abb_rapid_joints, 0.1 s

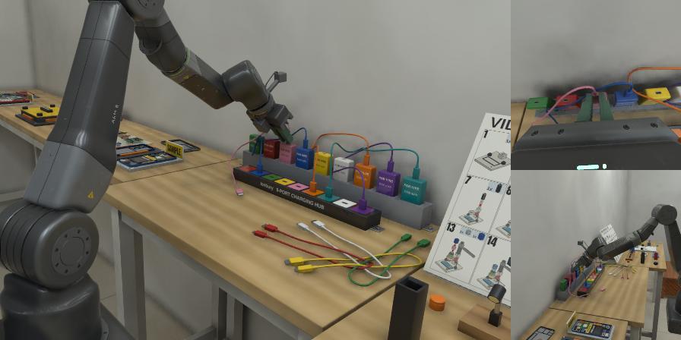R joints -20 34 82 -34 25 46, 725 127 120, 71 1 -71, 1 -100 0, 11. Torso joints 304. Base. Camera -130 -672 385, 65 70 -29, 74 -67 4
MoveAbsJ [-19.8,34.2,81.7,-34.4,24.6,46.1], vmax, fine, tool0;
g_MoveTo 11.1;
Set_torso [304.1];
Set_base [0.0,0.0,0.0];

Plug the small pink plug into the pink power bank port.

MoveAbsJ [-19.9,34.3,81.7,-34.6,24.6,46.2], vmax, fine, tool0;
g_MoveTo 30.1;
Set_base [-0.2,0.0,0.0];
